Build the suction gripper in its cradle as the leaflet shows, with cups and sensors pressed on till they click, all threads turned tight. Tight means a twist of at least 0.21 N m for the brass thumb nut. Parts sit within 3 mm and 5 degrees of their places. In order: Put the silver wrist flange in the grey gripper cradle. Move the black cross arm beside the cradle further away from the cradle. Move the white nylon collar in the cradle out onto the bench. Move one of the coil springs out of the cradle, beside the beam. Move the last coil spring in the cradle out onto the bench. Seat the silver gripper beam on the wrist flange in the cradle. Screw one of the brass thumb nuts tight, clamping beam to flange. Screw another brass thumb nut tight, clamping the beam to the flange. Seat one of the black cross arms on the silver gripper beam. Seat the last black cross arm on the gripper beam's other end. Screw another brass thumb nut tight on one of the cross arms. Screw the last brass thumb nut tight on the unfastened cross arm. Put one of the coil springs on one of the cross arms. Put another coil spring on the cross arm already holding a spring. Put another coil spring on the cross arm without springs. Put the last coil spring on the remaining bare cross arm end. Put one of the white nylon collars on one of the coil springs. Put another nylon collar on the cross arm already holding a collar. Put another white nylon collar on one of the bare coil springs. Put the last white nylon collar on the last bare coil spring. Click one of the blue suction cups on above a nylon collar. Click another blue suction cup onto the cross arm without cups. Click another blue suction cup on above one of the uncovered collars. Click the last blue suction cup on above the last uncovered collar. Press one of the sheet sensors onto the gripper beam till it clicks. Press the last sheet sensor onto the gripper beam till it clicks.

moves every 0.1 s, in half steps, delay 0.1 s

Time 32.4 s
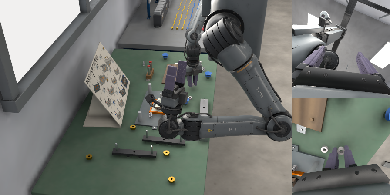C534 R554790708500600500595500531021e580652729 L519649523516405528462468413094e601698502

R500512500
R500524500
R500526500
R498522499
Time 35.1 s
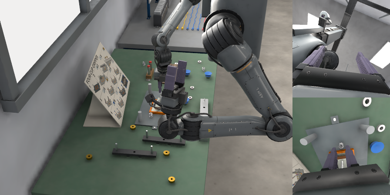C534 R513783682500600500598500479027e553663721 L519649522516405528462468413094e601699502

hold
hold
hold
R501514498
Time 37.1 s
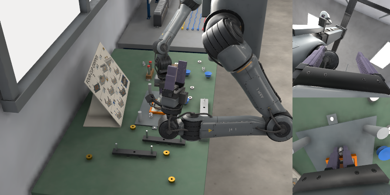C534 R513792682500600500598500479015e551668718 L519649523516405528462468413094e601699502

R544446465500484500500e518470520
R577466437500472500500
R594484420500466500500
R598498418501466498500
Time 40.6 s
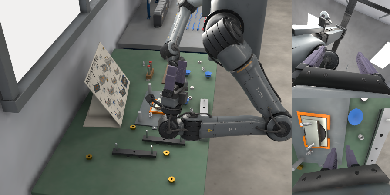C534 R526777650499600500600501505028e545671714 L519649523516405528462468413094e601698502

R389474480500526500500e435492461
R394490480500524500500
R418528483500518500500
R448564487500512500500
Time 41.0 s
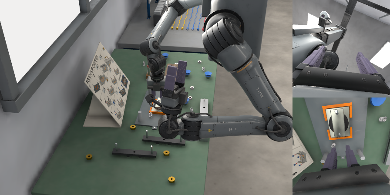C534 R501771645500600500599500485028e531670705 L519649523516405528462468413094e601698502

R477570494500506500500
R493554500
R500530503
R502510501
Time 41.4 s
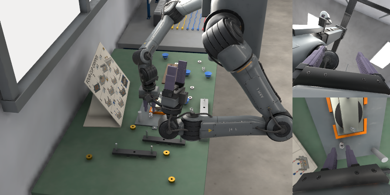C534 R494784643501600500598499479028e528676697 L519649523516405528462468413094e601698502

hold
hold
R503514500
R504526501
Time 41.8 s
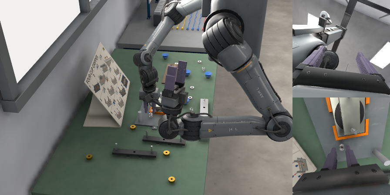C534 R494786644500600500598500480028e528677697 L519649523516405528462468413094e601698502

R503528500
R500522500
R500512500
hold
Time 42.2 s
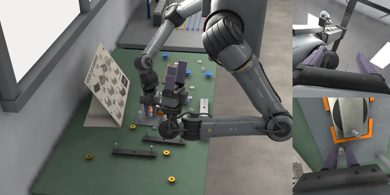C534 R495792644500600500598500479028e529680695 L519649523516405528462468413094e601698502

hold
R500500500500500500472
hold
hold
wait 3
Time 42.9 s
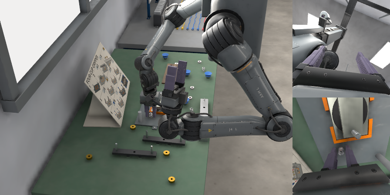C534 R495792644500600500598500480020e529680695 L519649523516405528462468413094e601698502

hold
hold
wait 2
R500474500
R498444496500498500500
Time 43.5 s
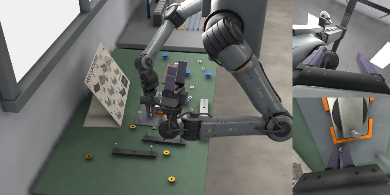C534 R495791643500600500598500480014e529680695 L519649523516405528462468413094e601698502

R488426482500486500500e477464508
R479422460500470500500
R466446431501448498500
R454480410501432498500
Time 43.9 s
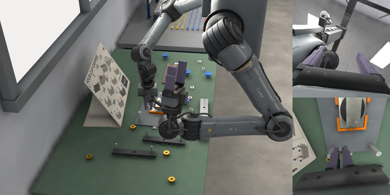C534 R491775637499600499600501496014e525673697 L519649523516405528462468413094e601698502

R449506397500424500500
R451520401502424501500
R455536411502434501500
R462548426499446502500
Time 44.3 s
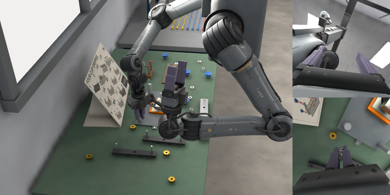C534 R480777615500600500586499551014e511672676 L519649523516405528462468413094e601698502

R479552458499466502500
R492546487
R500528500500498500500
hold
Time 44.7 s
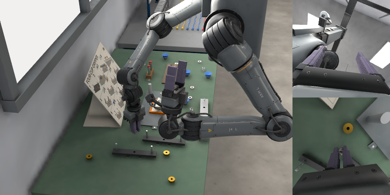C534 R476788608500600500573500568014e508676659 L519649523516405528462468413094e601698502

hold
hold
R500512503
R500524500
R501526498
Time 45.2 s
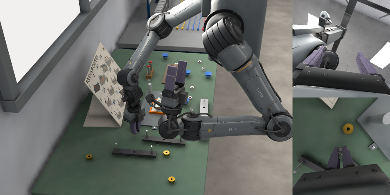C534 R476789608500600500573500568014e509677658 L519649523516405528462468413094e601698502

R500520500
R499512502
hold
hold
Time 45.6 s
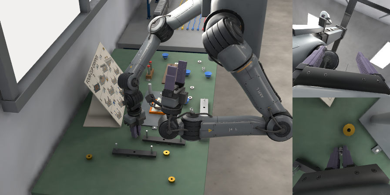C534 R476794608500600500573500568014e510679656 L519649523516405528462468413094e601698502

R500500500500500500510
hold
hold
hold
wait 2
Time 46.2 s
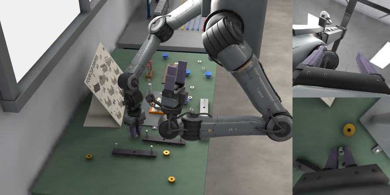C534 R476794608500600500573500568024e510679656 L519649523516405528462468413094e601698502

R500496500
R500476500
R500452500e486470527
R499428502
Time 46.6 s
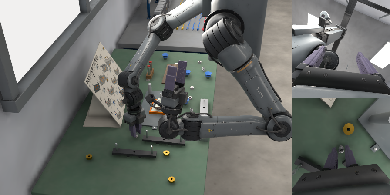C534 R476790608500600500573500568024e510678657 L519649523516405528462468413094e601698502

R499410502
R500406500
R500410500
R500430500
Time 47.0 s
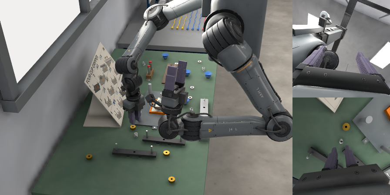C534 R476770608500600500573500568024e506669666 L519649523516405528462468413094e601698502

R500452500
R501476498
R500492500
hold
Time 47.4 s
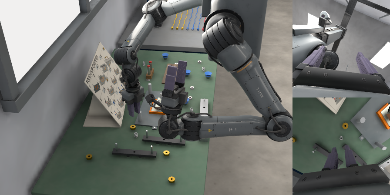C534 R476761608500600500573500568024e504664669 L519649523516405528462468413094e601698502

hold
hold
B500506503
B499516508
B497528513
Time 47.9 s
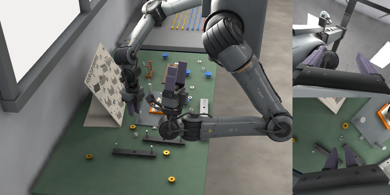C534 R476761606500600500573499568024e504664668 L520650521516405528463468413094e601698501

B496538518
B495547523
R500500497 B494554527
B494559529
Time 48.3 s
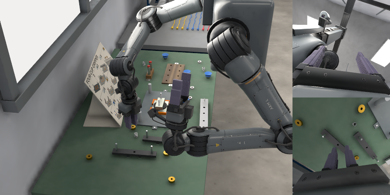C534 R473761581500600500569500573024e498664648 L522649499514405529468468411094e604698487

B494562530
B493563531
B493562531
B493559529
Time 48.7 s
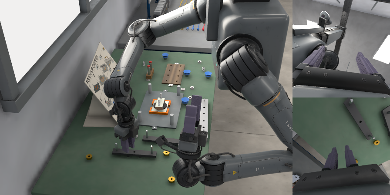C534 R472761543500600500561500579024e490664612 L528649466511405530477468408094e611698462

B494554527
B495547524
B496539519
B497530514
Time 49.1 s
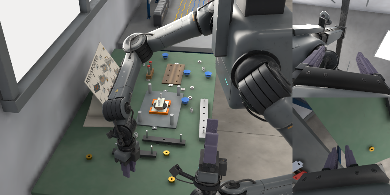C534 R473761511500600500555500584024e486664580 L536649439509405531484468407094e619698441

B498519509
B499507504
hold
hold
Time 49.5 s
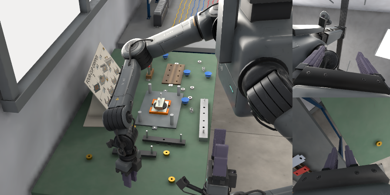C534 R475761502500600500553500585024e485664568 L539649431508405531486468406094e623698433

hold
hold
hold
hold
R500504500 L500504500
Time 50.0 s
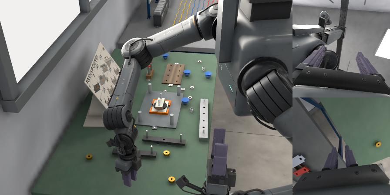C534 R474761502500600500553500585024e485664569 L539649432508405531486468406094e623698434

R500516500e500516500 L500516500e500516500
R500532500e500534500 L500532500e500534500
R501544502e500544500 L500544500e500542500
R500548500e502544499 L500548500e500540497
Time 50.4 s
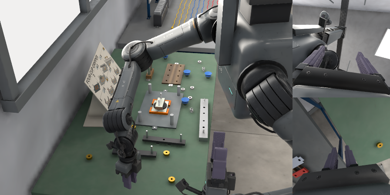C534 R474765502500600500553500585024e485668568 L539653432508405531486468406094e623702433

R500546500e502542499 L500546500e500538497
R500536500e500536500 L500534500e500538500
R500520500e497526503 L500518500e501534504
hold
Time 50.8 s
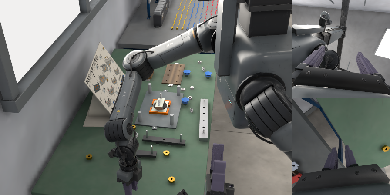C534 R475775502500600500553500585024e486677568 L539663432508405531486468406094e623711433

hold
hold
hold
R503500503500502500528 L500502500
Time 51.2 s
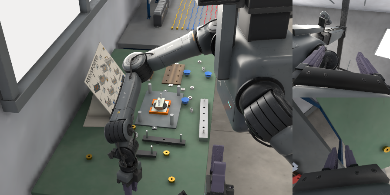C534 R474776502500600500553500585024e485678569 L539664432508405531486468406094e623713433

R516500523500506500500
R531500547500512500500
R546502573500518500500
R557502590500522500500
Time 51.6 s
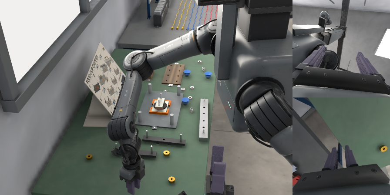C534 R478776508500600500557500582030e486679575 L539664431508405531486468406094e623713433

R564502598500524500500
R565502599500524500500
R565502599500526500500
R565504599502526499500e547494599
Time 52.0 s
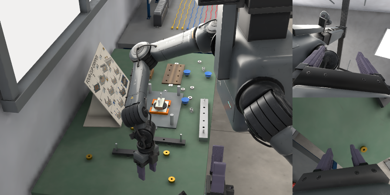C534 R492776529499600500571500571052e492680597 L539664432508405531486468406094e623713433

R565504599502524499500e551486595
R565502599499524498500
R566502601499526498500
R565502599500526500500
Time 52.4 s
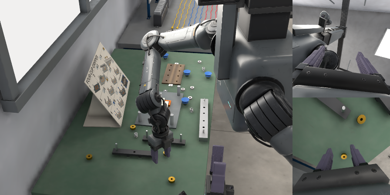C534 R506776551500600500583500555052e505678619 L539664431508405531486468406094e623713433

R564502598500524500500
R565502599500524500500
R565502599500524500500
R565504599500526500500
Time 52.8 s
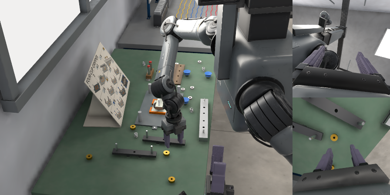C534 R521777573500600500593500538052e527671640 L539664432508405531486468406094e623713433

R564504598500526500500
R565502599500524500500
R565502599500524500500
R565502599500526500500
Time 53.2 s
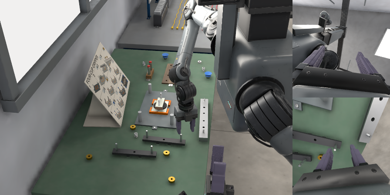C534 R536777595500600500598500519052e551656651 L539664432508405531486468406094e623713433

R564504598500526500500e575436506
R564504598500524500500
R561506595498524501500
R559508589500522500500
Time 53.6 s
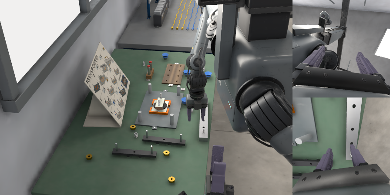C534 R550778618500600500600500499052e568642652 L539664432508405531486468406094e623713433

R544512567500518500500
R527516543500512500500
R514510520
R505504506
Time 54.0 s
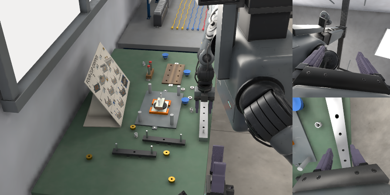C534 R560781633500600500599500486052e572638652 L539664432508405531486468406094e623713433

hold
R499500498
R499502498
R498518501
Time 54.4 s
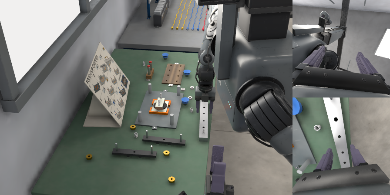C534 R561781634500600500599500485052e572638652 L539664432508405531486468406094e623713433

R501534502
R500542500
R500542500
R500540500
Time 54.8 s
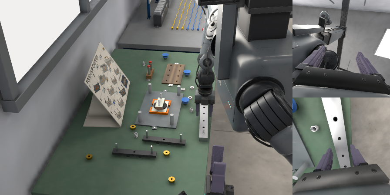C534 R561788634500600500599500485052e566644652 L539664432508405531486468406094e623713433

R500534500
R500518500
R500504500
hold
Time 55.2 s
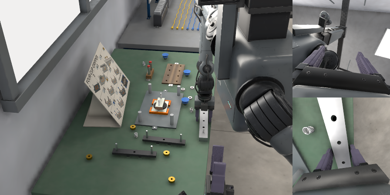C534 R560795634500600500599500486052e561651652 L539664431508405531486468406094e623713433

R500500500500500500460
R500500500500500500460
R500500500500500500460
hold
R500500500500500500460
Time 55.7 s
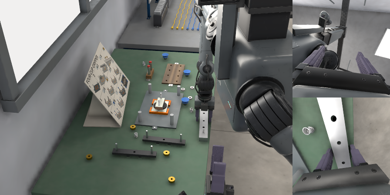C534 R561795634500600500599500485050e561651652 L539664432508405531486468406094e623713433

R500500500500500500460
hold
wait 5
R498474501
R493448503e530448502 Le502500499
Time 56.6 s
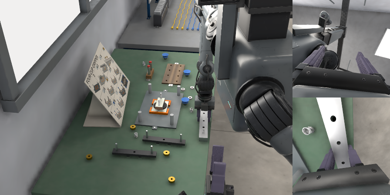C534 R561794634500600500599500486040e561651652 L539664431508405531486468406094e623713433

R470432520500502500500
R442424534
R416436542501502502500
R408456549501504502500
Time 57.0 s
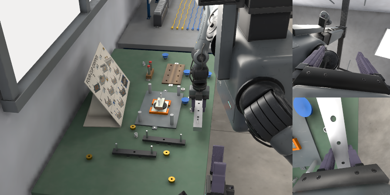C534 R552780639500600500599499485040e569638652 L539664431508405531486468406094e623713433

R402468551500504500500
R402470554500504500500
R401472552
R402476551501502502500
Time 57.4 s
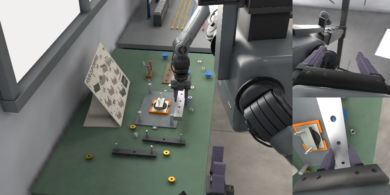C534 R531773650500600499598499482040e568638652 L539664431508405531486468406094e623713433

R405480551501504502500
R413484548
R435494535
R458506521502502499500
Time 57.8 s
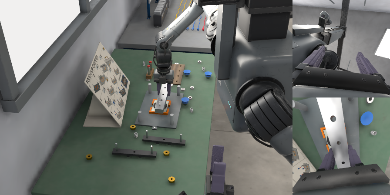C534 R511770660500600500598500480040e561644652 L539664431508405531486468406094e623713433

R480506511
R494498505501500502500
hold
hold
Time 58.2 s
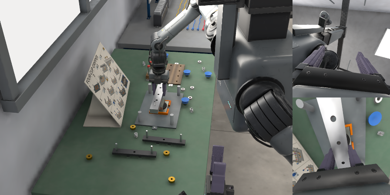C534 R507772662500600500598500479040e557648652 L539664431508405531486468406094e623713433

hold
hold
R500494503
R498494504
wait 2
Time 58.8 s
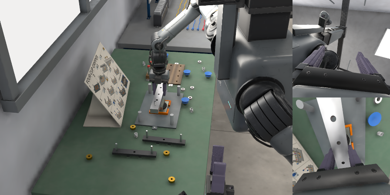C534 R507772662500600500598500479040e557647652 L539664431508405531486468406094e623713433

hold
R500498500
R501502502
R501504502
R500506503
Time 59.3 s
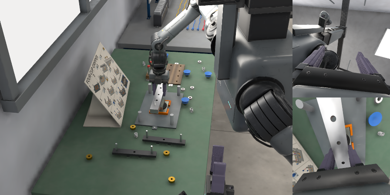C534 R507773662500600500598500479040e557648652 L539664431508405531486468406094e623713433

R500506503
R500504503
R500504503
R498506501
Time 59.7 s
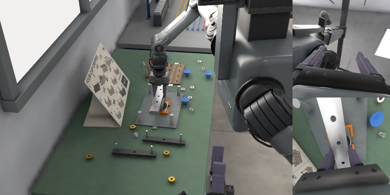C534 R507775662500600500598500479040e556649652 L539664431508405531486468406094e623713433

R500506500
R500506500
R500506503
R500504503
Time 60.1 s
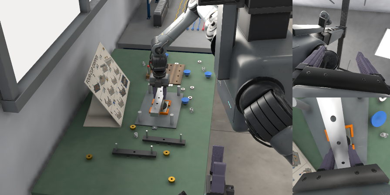C534 R507778662500600500598500479040e555651652 L539664431508405531486468406094e623713433

R498504501
R498506501
R498506501
R501504502
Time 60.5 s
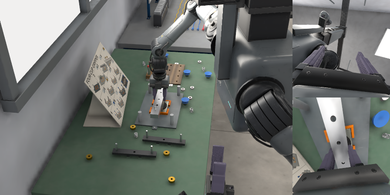C534 R507780662500600500598500479040e553652652 L539664431508405531486468406094e623713433

R501504502
R500506503
R498506501
R498506501
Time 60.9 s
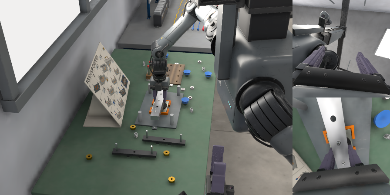C534 R507783662500600500598500479040e552654651 L539664431508405531486468406094e623713433

hold
hold
R500494500
hold
